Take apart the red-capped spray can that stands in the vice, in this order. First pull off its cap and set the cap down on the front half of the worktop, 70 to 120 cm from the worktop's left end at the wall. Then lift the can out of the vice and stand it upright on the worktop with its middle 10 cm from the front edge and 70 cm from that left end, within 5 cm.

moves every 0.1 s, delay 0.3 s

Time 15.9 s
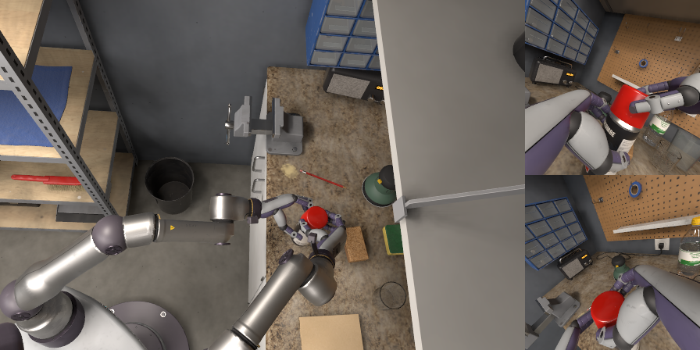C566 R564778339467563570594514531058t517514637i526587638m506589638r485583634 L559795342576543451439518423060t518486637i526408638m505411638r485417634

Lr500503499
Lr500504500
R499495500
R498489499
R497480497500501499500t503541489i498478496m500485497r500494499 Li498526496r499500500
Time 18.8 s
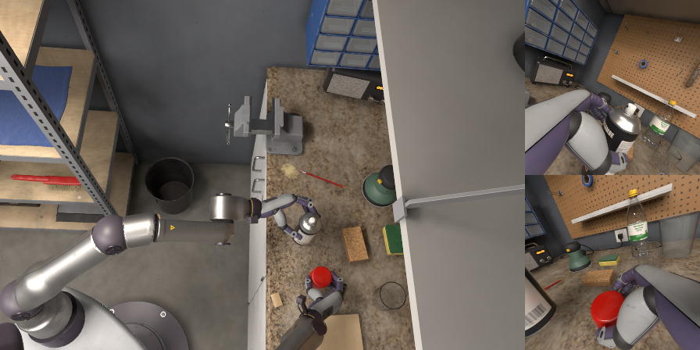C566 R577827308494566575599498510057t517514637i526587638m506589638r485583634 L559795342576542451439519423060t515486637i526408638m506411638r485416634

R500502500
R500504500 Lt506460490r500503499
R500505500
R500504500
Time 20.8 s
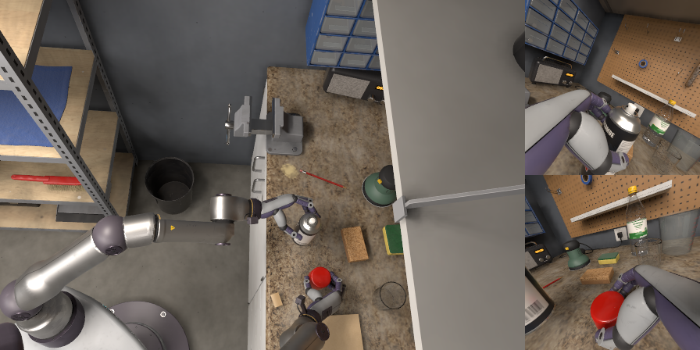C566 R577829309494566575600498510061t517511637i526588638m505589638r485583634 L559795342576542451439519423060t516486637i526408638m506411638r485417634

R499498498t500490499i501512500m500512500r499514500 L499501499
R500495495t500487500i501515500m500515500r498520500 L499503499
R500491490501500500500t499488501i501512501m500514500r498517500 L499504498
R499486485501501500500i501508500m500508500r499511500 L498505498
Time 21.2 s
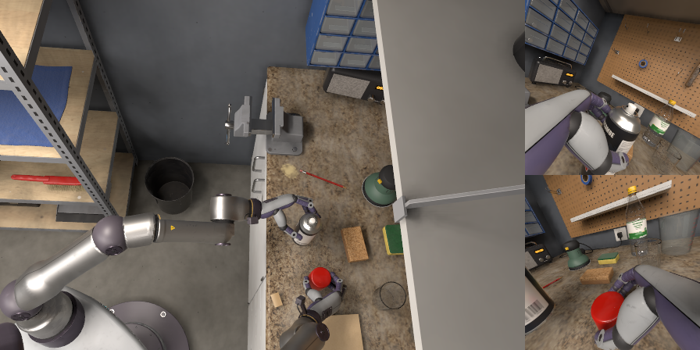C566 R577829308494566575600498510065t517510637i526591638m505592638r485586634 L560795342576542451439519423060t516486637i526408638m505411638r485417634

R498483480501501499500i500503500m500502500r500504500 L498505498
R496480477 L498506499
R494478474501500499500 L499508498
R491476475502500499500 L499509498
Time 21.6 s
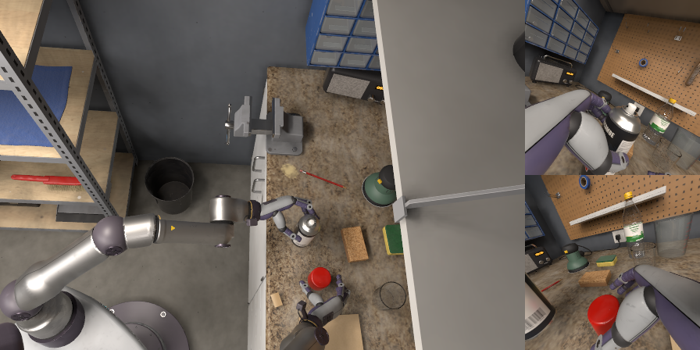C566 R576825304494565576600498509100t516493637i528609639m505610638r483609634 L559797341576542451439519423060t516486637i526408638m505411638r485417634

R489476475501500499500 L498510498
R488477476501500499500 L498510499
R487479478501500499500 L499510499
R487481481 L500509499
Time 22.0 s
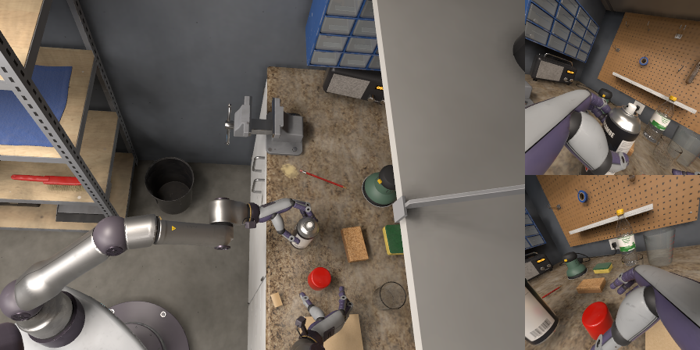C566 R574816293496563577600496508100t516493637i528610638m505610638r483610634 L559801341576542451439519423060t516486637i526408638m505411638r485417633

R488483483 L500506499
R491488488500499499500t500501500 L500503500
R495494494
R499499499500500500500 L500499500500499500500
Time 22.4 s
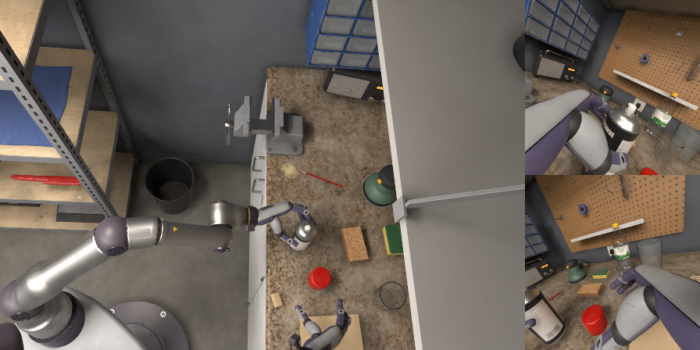C566 R569806283497562578600494508100t516493637i528610638m506610638r483610634 L558806340576542451439519423060t516486637i526408638m506411638r485417633

hold
hold
L499499501
L499500501
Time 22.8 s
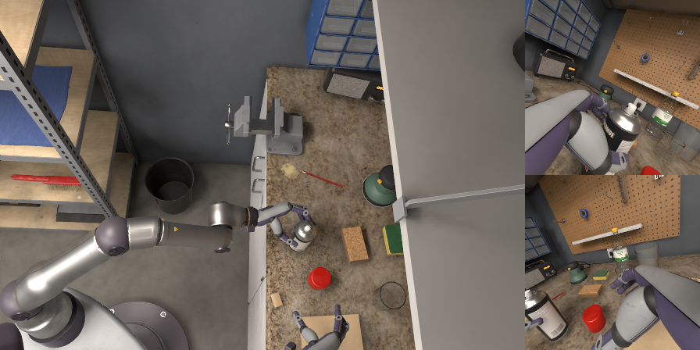C566 R567803280497562578599494508099t516494637i528610638m505610638r483610634 L558807340576542451440519422060t516486637i526408638m506411638r485417633

L500502500
L500504500
L500504500
L500503500
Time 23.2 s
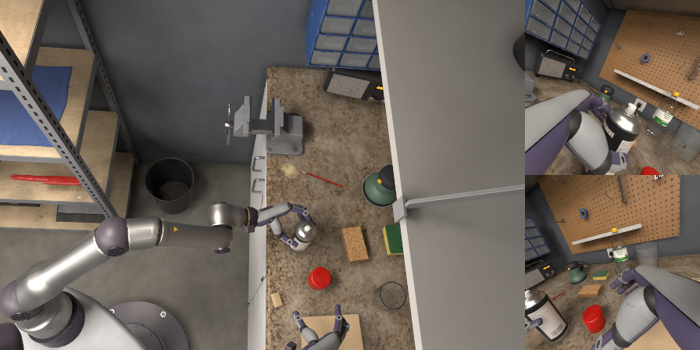C566 R567803280497562578599494508099t516494637i528610638m505610638r483610634 L558807340576542451440519422060t516486637i526408638m505411638r485417633

L500503500
L499504500
L499504500
L500499500500500500500
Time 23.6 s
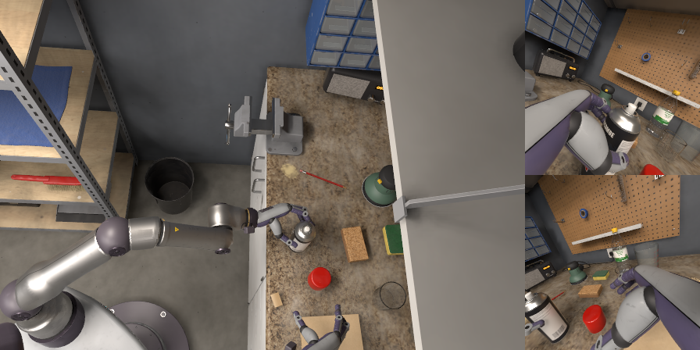C566 R567803280497562578599494508099t516494637i528610638m505610638r483610634 L558809340576542451440519422060t516486637i526408638m506411638r485417633

hold
hold
hold
hold
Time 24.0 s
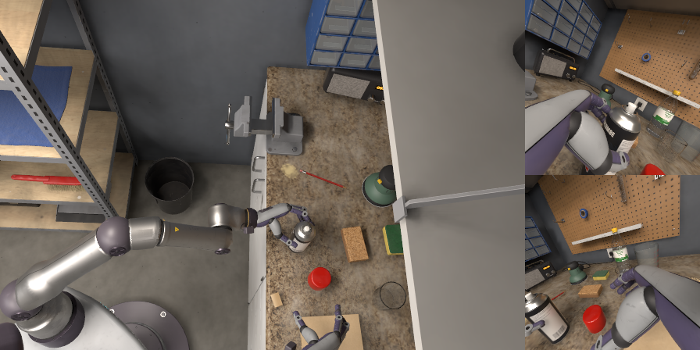C566 R567803280497562578599494508099t516494637i528610638m506610638r483610634 L558809340577542451440519422060t518486637i526408638m505411638r485417633

Lt503460489i498526496r499502500
L500500500t503464492i499523496m500512497r499502500
Lt501483498i500510499m500505499r500501500
Lt501500500i500499500m500499500r500500499
Lt500501500m500499500r500499500
Lt500501500i500499500m500498500r500498500
Lt500501500i500498500m500498500r500497500
Lt500503500i500497500m500496500r500496500
Lt500510499i501490500m500492500r499488500
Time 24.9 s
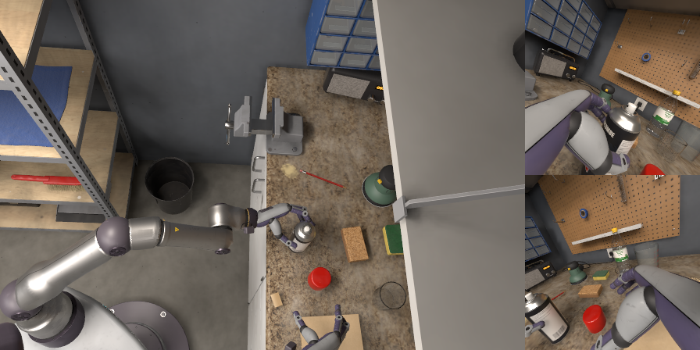C566 R567803280497562578599494508099t516494637i528610638m506610638r483610634 L558809340577542451440519422064t517489637i526406638m505409638r485416633

Lt500513500i501487500m500487500r498483500
Lt500515500i502484499m500484500r498481500
Li501490499m500489500r499486500
Li500497500m500495500
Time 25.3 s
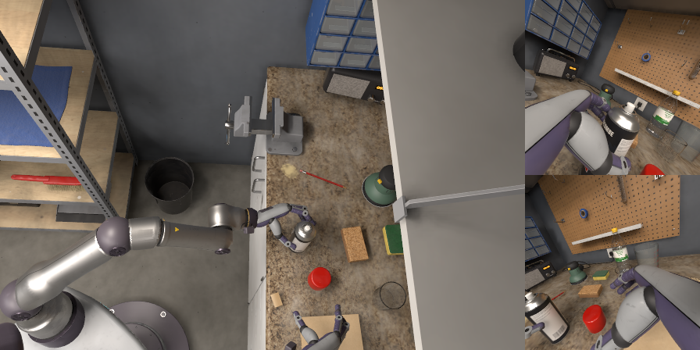C566 R567803280497562578599494508099t516494637i528610638m506610638r483610634 L558809340577542451440519422078t517495637i527399638m506403638r484407634

Li500502501
Li500504501
hold
Li500502500
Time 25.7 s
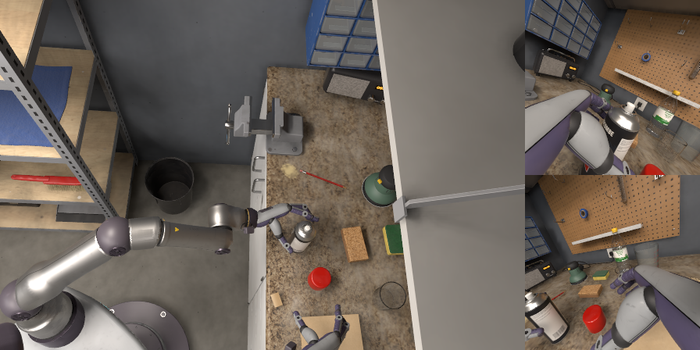C566 R567803280497562578599494508099t516494637i528610638m506610638r483610634 L558809340577542451440519422102t517507637i528387638m506390638r483390634

hold
L498499501
L496498502499500501500
L493495505498499501500
L489493508
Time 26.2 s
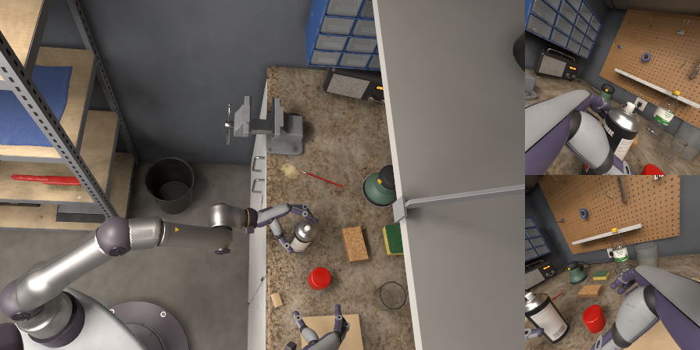C566 R567803280497562578599494508099t516494637i528610638m506610638r483610634 L558809340577542451440519422101t517507637i528391638m505390638r483390634

L483490510499499501500
L478488512499498501500
L474485512
L471482512
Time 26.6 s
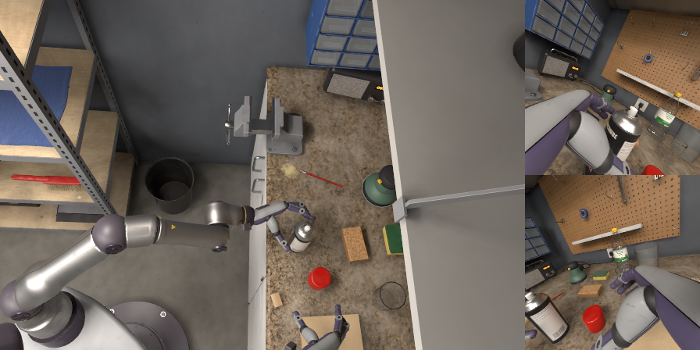C566 R567803280497562578599494508099t516494637i528610638m505610638r483610634 L555807342577542451441517421101t517507637i528391638m506390638r483390634

L470481510500499501500
L469480509
L471482507501500500500
L473484506
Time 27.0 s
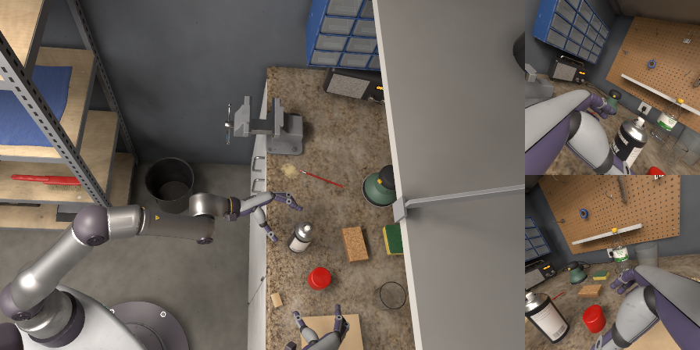C566 R567803280497562578599494508099t516494637i528610638m506610638r483610634 L544801347578542452442516420101t517507637i528391638m505390638r483390634

L475485503
L478486502501500500500
L485491501
hold
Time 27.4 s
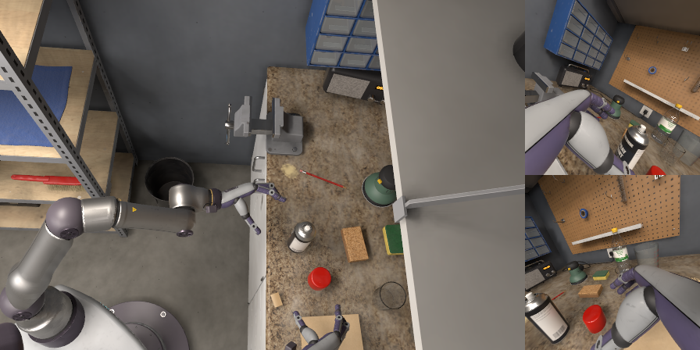C566 R567803280497562578599494508099t516494637i528610638m505610638r483610634 L530793350578542454443517419101t517507637i528391638m506390638r483390634

hold
hold
hold
hold
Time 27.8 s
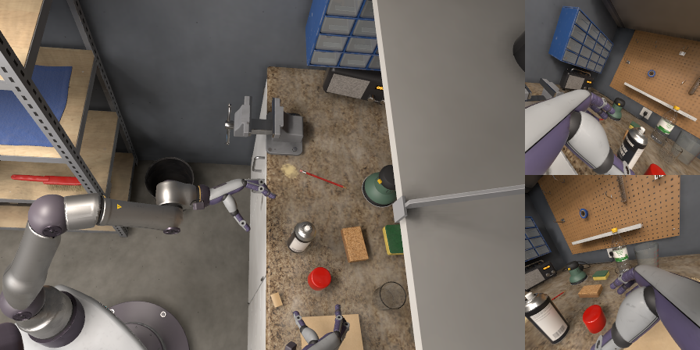C566 R567803280497562578599494508099t516494637i528610638m506610638r483610634 L524789350578542454443517419101t517507637i528391638m506390638r483390634

L500500501
hold
hold
hold
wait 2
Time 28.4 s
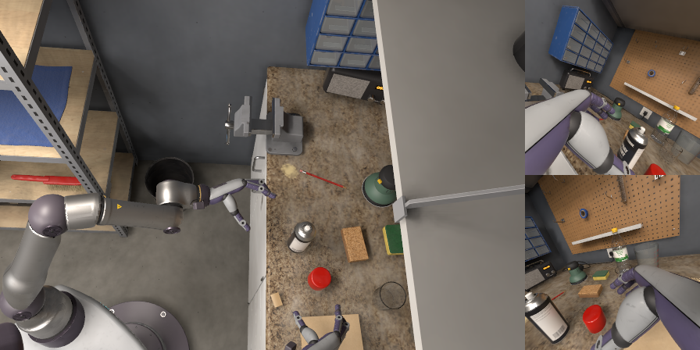C566 R567803280497562578599494508099t516494637i528610638m506610638r483610634 L524789350578543454443517419101t517507637i528391638m506390638r483390634

hold
hold
hold
hold
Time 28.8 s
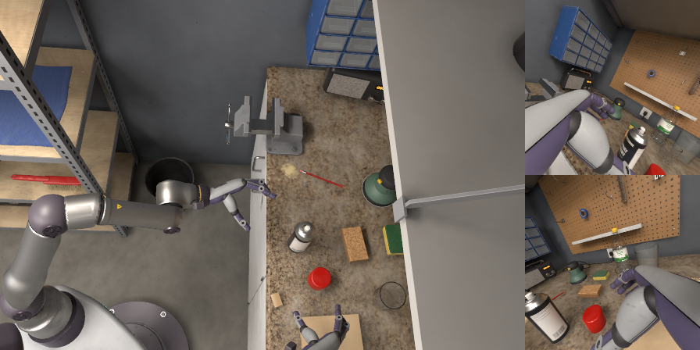C566 R567803280497562578599494508099t516494637i528610638m506610638r483610634 L524789350578543454443517419101t517507637i528391638m506390638r483390634

hold
hold
hold
hold
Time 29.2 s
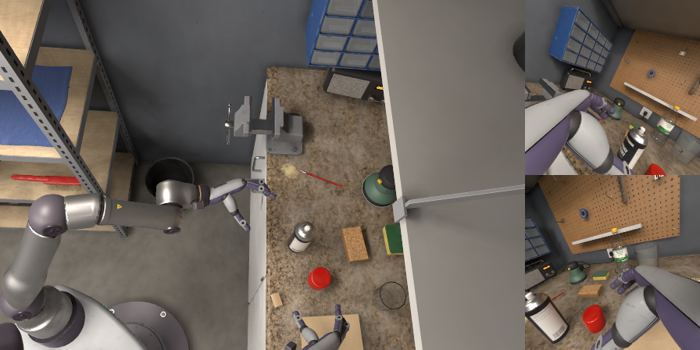C566 R567803280497562578599494508099t516494637i528610638m506610638r483610634 L524789350578543454443517419101t517507637i528391638m505390638r483390634

done
